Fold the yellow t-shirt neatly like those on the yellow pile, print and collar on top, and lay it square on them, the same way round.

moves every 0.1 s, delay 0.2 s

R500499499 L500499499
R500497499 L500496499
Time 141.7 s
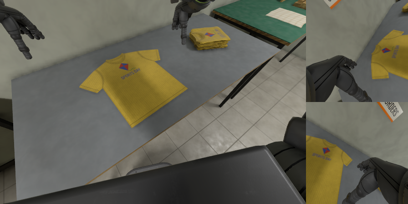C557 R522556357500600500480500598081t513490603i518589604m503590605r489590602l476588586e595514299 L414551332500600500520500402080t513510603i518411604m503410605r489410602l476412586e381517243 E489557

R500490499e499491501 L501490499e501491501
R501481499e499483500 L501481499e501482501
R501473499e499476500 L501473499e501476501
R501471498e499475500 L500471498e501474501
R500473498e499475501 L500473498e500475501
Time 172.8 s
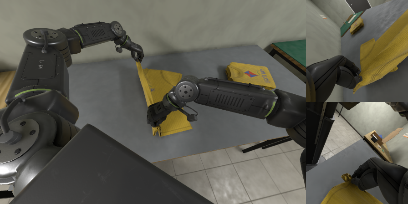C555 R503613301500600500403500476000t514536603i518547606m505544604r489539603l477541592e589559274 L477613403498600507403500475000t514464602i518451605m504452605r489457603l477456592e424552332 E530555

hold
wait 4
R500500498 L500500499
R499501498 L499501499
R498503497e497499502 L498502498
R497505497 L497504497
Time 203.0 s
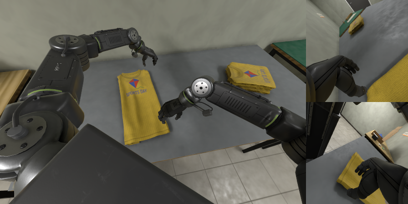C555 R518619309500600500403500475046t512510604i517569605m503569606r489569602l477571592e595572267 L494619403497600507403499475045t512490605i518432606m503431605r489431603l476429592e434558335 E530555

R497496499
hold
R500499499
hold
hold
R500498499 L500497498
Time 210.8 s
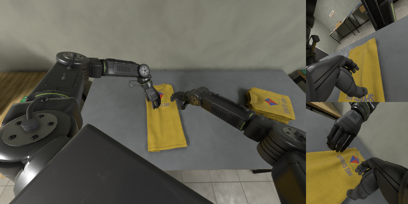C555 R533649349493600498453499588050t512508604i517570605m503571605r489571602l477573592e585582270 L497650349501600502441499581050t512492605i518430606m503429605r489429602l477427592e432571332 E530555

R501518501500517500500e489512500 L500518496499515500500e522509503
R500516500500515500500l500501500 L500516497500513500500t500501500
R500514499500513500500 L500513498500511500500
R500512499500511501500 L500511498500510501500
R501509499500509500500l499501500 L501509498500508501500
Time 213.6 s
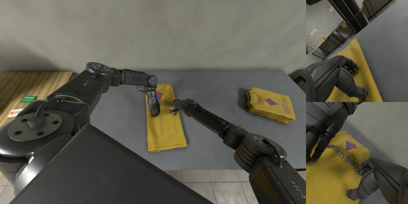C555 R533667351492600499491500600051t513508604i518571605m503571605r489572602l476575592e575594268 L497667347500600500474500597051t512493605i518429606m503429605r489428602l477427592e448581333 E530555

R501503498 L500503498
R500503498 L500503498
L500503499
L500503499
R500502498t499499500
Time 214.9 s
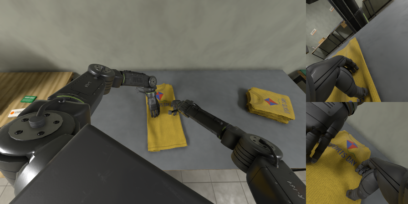C555 R533669351492600500492499600052t513507604i518571605m503571605r489572602l476575592e573595269 L497669348500600500474500597052t512493605i517429605m503429605r490428601l477427592e449583333 E530555

Rm500501500r500500501
Li501500501
hold
Rt500501501i500499500m500499501r500498500l501499500 Lt500498500m500501500r499502500l500501500
Rt500506500i500497500m500499500r500494500l501493500 Lt500496500i500501500r499506500l500505500
Rt501514499i500493500m500496500l501493500 Lt501486499i500506500m500504500
R500503498t501522496i500489499m500494499 Lt501477497i499511499m500506499
Rt501523495i500488498m500493499r500496500l500496500 Lt502474495i499514498m500508499r500503500l500502500
Rt501514497i500491499m500493500r500494500l500494500 Lt501479495i500514498m500510499r500506500l500506500
Rt500504500m500494501r500493500l500493500 Lt501491498i500509499r500508500l500507500
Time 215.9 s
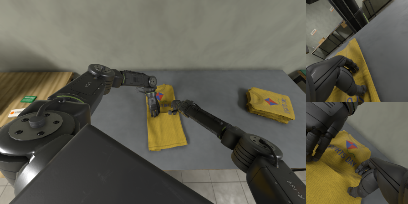C555 R533669351492600500491500600037t513518604i517566605m503568604r490567602l477568592e573595269 L497669348500600500474501596038t513483604i518432606m503432605r489433602l477432592e449583333 E530555

Rt500497502i500499501m500497501r500496500l500496500 Lt500501500i500503499m500504500r500505500l500505500
Rt499490503i500503501m500501501r500501500l500502500 Lt499512503i500496501m500498501r500499500l500499500
Rt499485503i500507501m500504501r500505500l500506500 Lt499519503i500492501m500494501r500494500l500495500
Rt499485502i500508500r500506500 Lt499519503i500491501m500493501l500494500
Rt499487501i500508500m500504501r500505500 Lt499516502i500491501m500494501r501495500
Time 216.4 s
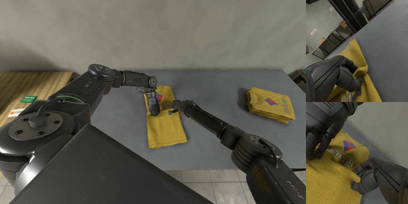C555 R533669351492600500491499600021t513527603i517558605m503562604r490561602l477562592e573595269 L497670348500600499474501597015t514469601i517443604m503441604r489440602l477438592e449583333 E530555

Rt500489500m500503501r500504500 L501502499t500512501i501493501m500495501
Rt500491500i500504500m500503501 Lt500509501r500499500
Rt500497500i500501500m500500501r499500500l500499500 Lt500502500i501499500m500499501r500502500
Rt500506499i500498500r500494500l500495500 L500502499t500492500i500503500m500501501r500506500l500505500
Rt501518498i500492500m500497500 Lt501479497i499509499m500504500
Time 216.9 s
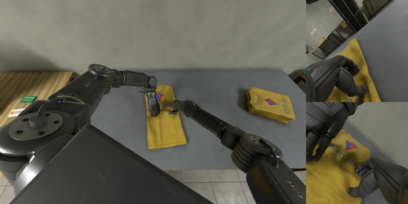C555 R533669351492600500492500600042t513511604i517567605m503565605r490567602l477567592e573595269 L497669348500600500474500596043t512490604i518434605m503434605r490433602l477432592e449583333 E530555

Rt502529493i500487498m500494499 Lt503467491i499516497m500508498
Rt503533489i500483496m500491498r500497500l500498500 Lt504466488i499518496m500510498r500503500l500503500
Rt502523491i500486496m500491498r500495500l500496500 Lt502479492m500509499r500505500l500505500
Rt500506499i500494499m500494500r500494500l500494500 Lt500496500i500506499m500505500r500506500l500507500
Rt499497502i500497500l500494500 Lt500503503i500505500m500503501r500505500l500506500
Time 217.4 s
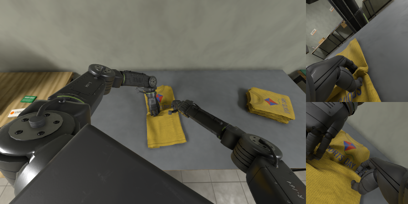C555 R533669351492600500491499600011t514535600i518556604m503560604r490561602l477563592e573595269 L497670348500600500474501597008t514464599i517445604m504441603r490440602l477437592e449583332 E530555

R500502498t499494503i500498501m500498501r500496500l500495500 Lt499506503i500503500m500501501r500504500l500505500
Rt499494503r500496500 L500502499t499505502m500501501r500504500l500504500
R500503498t499495503i500500501l500498500 Lt500504501i500502500r500504500
Rt500495502i500501500m500501501r500499500l501500500 Lt500504501i501500500r500501500l500501500
Rt500492501i500503500m500503501r500503500l500504500 Lt500508502i501497501m500497501r500497500l500495500
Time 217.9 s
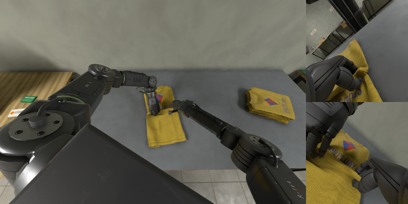C555 R533669351492600500491499600009t513533602i518554604m503555604r490554602l477555592e573595269 L497670348500600500474501597009t513467602i517446604m504445604r490446602l477446592e449583333 E530555

Rt499489501i500505500m500504501r500506500l500507500 Lt500511502i500494501m500495501r500493500l500492500
Rt499489502i500505501m500504501r500506500 Lt500511502i500494501r500493500
Rt499490502i500505501m500505502r500506501 Lt500510502i500493501m500495501l500495500
Rt499491502i500505501r500505501 Lt500509501i500494501m500496501
Rt500492501m500504502 Lt500508501i500494501
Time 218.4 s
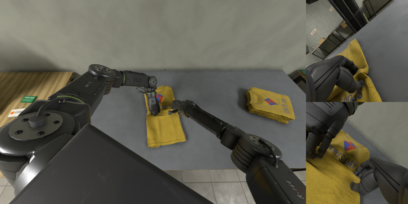C555 R533669351492600500491499600020t513524603i518557605m503557604r490557602l477560592e573595269 L497669348500600500474500597019t513476603i517444605m504443604r490442602l476440592e449583333 E530555

R501503499t500496500i500501500m500501501r499500500l500499500 Lt500503501i500498501m500499501r500501500l500501500
R501503499t500499500i500501500m500501501r500499500 Lt500495499i500501500r500505500l501506500
Rt500507499i500497500m500499500r500494500l500495500 L500502499t501485497i500506499m500503500
Rt501515497i500494499m500498500 Lt502478493i500510497m500505498
R501502498t502523494i500490498m500496499r500495500 Lt502482495
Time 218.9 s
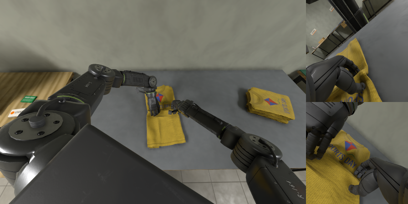C555 R533669352492600500491499600028t513519604i518560605m504559605r489560602l477561592e573595269 L497669348500600500474500597027t513481605i517442605m504441605r490442602l476440592e449583333 E530555

R500502498i500491498m500496499l500498500 Lt501492498i500505499m500503500r500502500l500502500
Rt500508498i500495499r500497500l500498500 L500501499t500501501i500501500m500500501r500502500
Rt500500501i500498500m500499501r500496500l500497500 Lt500503502i500500501r500502500l500502500
R500502498t499499501l500497500 L500502499r500502500l500502500
R500503498t500498501i500499500r500498500l500499500 Lt500503501l500501500
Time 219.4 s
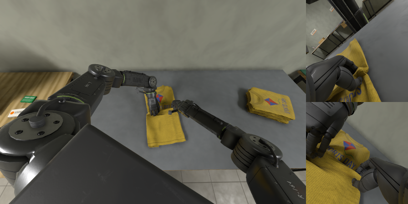C555 R533669351492600500491499600006t514535601i518553604m504555604r490555602l477556592e573595268 L497670348500600499474501597008t514466601i517447604m504445604r490446602l477445592e449583332 E530555

Rt499491502i500501501r500501500l500502500 Lt499507502i500498501m500499501r500499500l500498500
Rt499491502i500500501m500500501 Lt499504501m500498501r500501500l500500499
Rt499490502r500502500 Lt500496500i500501500m500500501
Lt501489497i500504499m500502500
Rt499496501i500498500r500499500l500498500 Lt502486495i500506498m500503499l500501500
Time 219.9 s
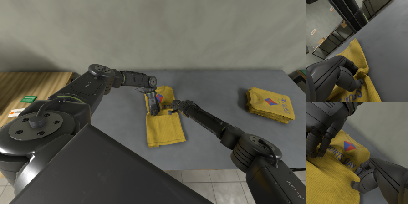C555 R533669351492600500491499600013t513528604i518553605m504554604r490553602l476555592e573595269 L497670348500600500474500597012t513471603i517447605m504445604r490447602l477446592e449583333 E530555

R500503498t499503501i500495500m500496501r500495500l500494500 Lt503476488i500514495m500507498r500502500l500502500
Ri500495500 Lt505469481i499519492m500509497
Rt500504500i500494499m500496500r500495500l501494500 Lt505470481
R501503498t500506499i500494499m500495500r500494500l501494500 Li499520492m500508497r500502500
Rt500507499i500494500m500495500l500494500 Lt506470480l500501500
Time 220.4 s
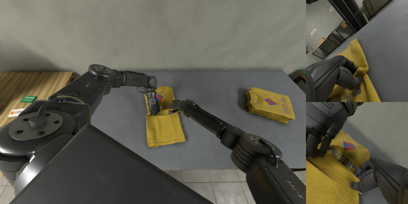C555 R533669351492600500491499600010t513527605i518549606m504550605r490550602l476550592e573595269 L497670348500600500474501597004t513464602i516448604m503448604r490449603l477448591e449583333 E530555

Rt500501500r500494500l500494500 Li502521492m501508497r500502500
Ri500493499m500495500r500494499l500494500 Lt507469480l500502500
Ri500492498m500495500r500494499 Li501522491m501509497r500502499
R500503498m500495500r500494499 Lt504468479r500503499
Ri499496499m500494500 Ll500501500
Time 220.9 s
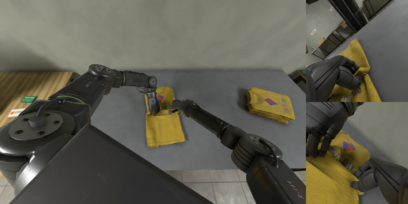C555 R533669351491600500491499600006t513527605i518545606m504546606r489543603l476542592e573595269 L498670348500600499474501597003t515464602i522449605m504449604r490450603l477450591e449583333 E530555

Rt501518495i498491497m500497498 Lm500509496
R501503498t503533485i497483491m500493495
Rt506545473i496475486m501489492 L501502499
Li499522490
Rm502489494
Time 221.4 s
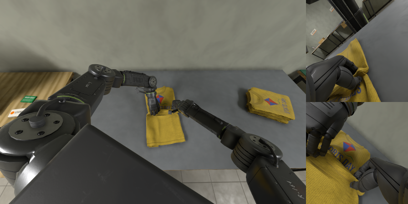C555 R533669351492600500491500600003t513527605i518543606m503543605r489539602l477540592e573595269 L497669348500600499474501597002t513464602i517448605m503449604r490452602l477451591e449583333 E530555

hold
Rt506543474m503489494
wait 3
Rm503488494
hold
hold
R500503498
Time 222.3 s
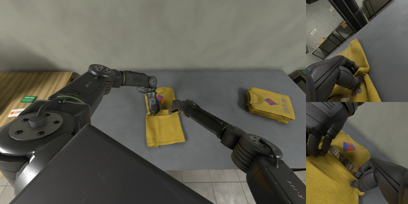C555 R533669351492600500491500600002t513529605i518543606m502543605r489539602l477540592e573595269 L497669348500600500474501596002t514464602i520449605m503449604r490452602l477451591e449583333 E530555

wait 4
R500502499 L500501499
R500500499 L500499499501500500500
R500497498501500501500 L499496499
R500494498 L499493499502501500500
R501490498502500500500 L500489499503501500500
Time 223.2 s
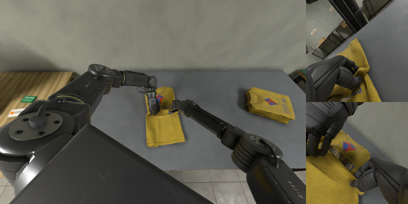C555 R533669351492600500491500600002t513529605i518543606m504543605r489539602l477540592e573595269 L497669348500600500474500596002t514464602i520449605m503449604r490452602l477451591e449583333 E530555

R501486498502500500500 L500485498503500501500
R501484497503500500500 L500483498503500501500
R501483497i496474485 L500483498503500501500
R501483498503500501500 L499484498503500500500
R500483499 L500484499503500500500l500501500
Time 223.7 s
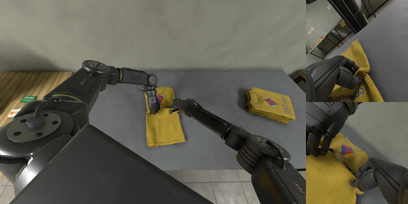C555 R533664351491600503491497600001t513530605i519543606m504544606r489539602l477540592e577594267 L497664347500600504474496597002t514464602i520449605m503449604r490452602l477451591e445579333 E530555

R501484498503500500500 L500483499
R501484498503500500500 L500483498502500500500
R501484498 L500483498503500501500
R501484498502500501500 L500484498e495488502
R501486498502500500500 L500486498503500500500
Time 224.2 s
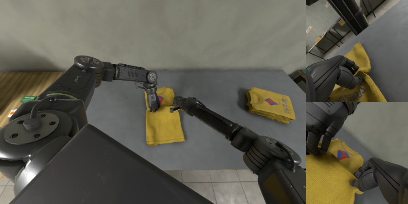C555 R533658351491599506491493599001t513530605i518543606m504544606r489539602l477540592e581593266 L497657347500600507474493596002t514464602i520449605m503449604r490452602l477452591e441575334 E530555

R500488498502500500500 L500488499502500500500r500502500
R500491499 L500491499
R500493499 L500493499
hold
R501498498
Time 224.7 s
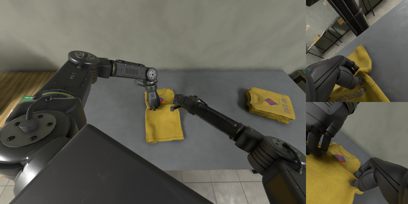C555 R533653351491599509492490599001t513530605i518543606m504544606r489539602l477540592e583592265 L497652348499599510474490596002t514464602i520449605m503449604r489452603l477452591e438571334 E530555

L500499498501500500500
hold
hold
L500499499
hold
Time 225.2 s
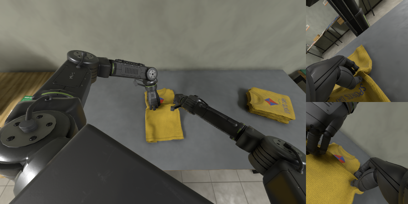C555 R533652350491599509492490599001t513530605i518543606m504544606r489539602l477540592e584591265 L497652347499599511474489596002t514464602i520449605m503449604r489452603l477452591e438570334 E530555

hold
R500498499501500500500 L500498498
R500497499 L500497498
R500496498e502496501 L500495498
R501494498501500501500 L500494499501500501500
R501492498 L500492499
R501490498501500500500 L500490499502500500500
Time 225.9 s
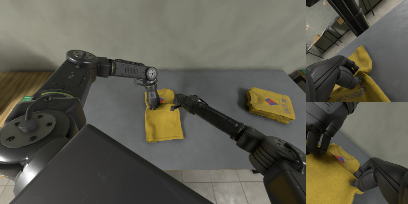C555 R533651351491599510492490599001t513530605i518543606m504544606r489539602l477540592e584591265 L497651347499599511474489596002t514464602i520449605m503450604r489452603l477452591e438570334 E530555

R500488498502500500500 L500488498
R500487498 L500487498502500500500
R500485498502500500500 L500485498
R501483499502500500500 L501483498502500501500
R501481499502500500500 L501482499502500500500
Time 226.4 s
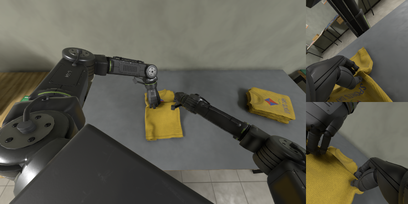C555 R533647350490599512492488599001t513530605i518543606m504544606r489539602l477540592e586590265 L497647347499599513474487596002t514464602i520449605m503450604r489452603l477452591e436568334 E530555

R500480498503500501500 L500481498502500500500
R500480498 L500480498503500500500
R500480498503500500500 L500479498e497489501
R501480498503500500500 L500479498503500501500e497487501
R501479498m500486492 L500479498
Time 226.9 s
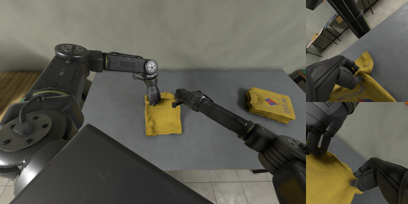C555 R533639350490598515492484598001t513530605i518543606m504544606r489539602l477540592e589588264 L497639347499599516474484595002t514464602i520449605m503450604r489452603l477452591e433564334 E530555

R501479498502500501500 L500480498503500501500
R500479498503500501500e506490501 L501479499e498485501
R500480498 L501479498503500500500e499484501
R501480498503500500500 L501479498e499484501
R501480498 L500480498502500500500e498487500
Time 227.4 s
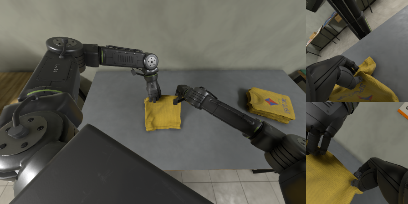C555 R533631350489598519492480598001t513530605i518544606m504544606r489539602l477540592e591585264 L497631348498598520475480595002t514464602i520449605m503450604r489452603l477452591e431559334 E530555

R500480498503499500500 L500480498502500500500e500485501
R500478498503499500500 L500479498503500501500e499484501
R500479498503500500500 L500479498503500501500t505467478e500483499
R501479498503500501500 L500479498503500501500e501483500
R501480498 L500480498e499484499
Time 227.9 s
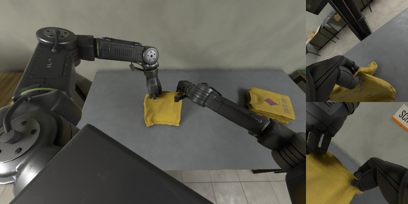C555 R533623350489597522491477597001t513531605i518544606m504544606r489539602l477540592e593581264 L497623347498597523475477594002t514464602i520449605m503450604r489452603l477452591e430553334 E530555

R501479498503500500500 L501479498502500500500e499487499
R500479498503500500500 L501479498503500500500m500509496e500488499
R500479498503500500500 L500479499e498487498
R500479498 L500480498503500500500e499485498
R501479498502500500500 L500480498e499486498
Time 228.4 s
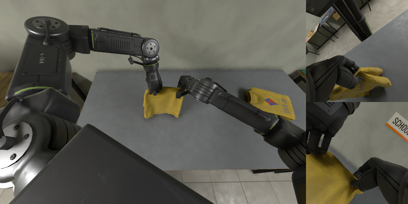C555 R533614350489596526492473596001t513531605i518544606m504544606r489539602l477540592e595578264 L497614347497596527475473593002t514464603i520449605m503450604r489452603l477452591e429546334 E530555

R501480498503500500500 L501480498503500501500e499487498
R501480498503500501500 L501480498e499489498
R500480498503500501500 L501480498503500501500e500488498
R500481498 L501481498e500489498
R500483498502500500500 L500483498502500500500e501488498
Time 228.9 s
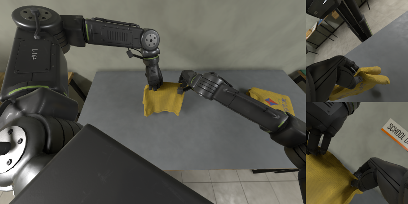C555 R533606350488595530492469595001t513531605i518544606m504544606r489539602l477540592e597575264 L497606347497595530475470592002t514464603i520449605m503450604r489452603l477452591e428540333 E530555

R501485498502500500500 L500485498502500500500e501488498
R501486498502500500500 L500486498e501490498
R501488498502500500500 L500488498502500501500
R500490498 L500490498
R500492498 L501491499
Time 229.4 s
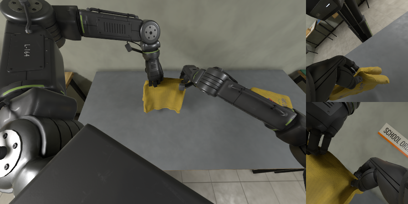C555 R533599350488594532492467594001t513531605i518544606m504544606r489539602l477540592e598572264 L497599347497594533475468591002t514464603i520449605m503450604r489453603l477452591e427535331 E530555

R500494498501500500500 L501493499501500500500
R500495498
L500497498
hold
hold
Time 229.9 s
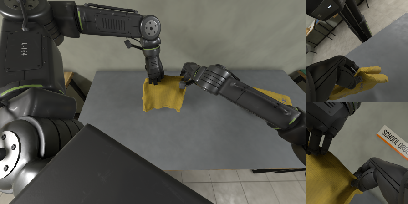C555 R533596350488593534492465593001t513531605i518544606m504544606r489539602l477540592e598571265 L497596347497594534475466591002t514464603i520449605m503450604r489453603l477452591e427534331 E530555

hold
hold
hold
hold
hold
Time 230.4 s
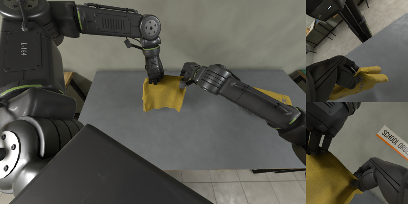C555 R533596350488593534492465593001t513531605i518544606m504544606r489539602l477540592e598571265 L497596347497594534475466591002t514464603i520449605m503450604r489453603l477452591e427534331 E530555

hold
hold
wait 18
B501497501
B502492504
B503486506
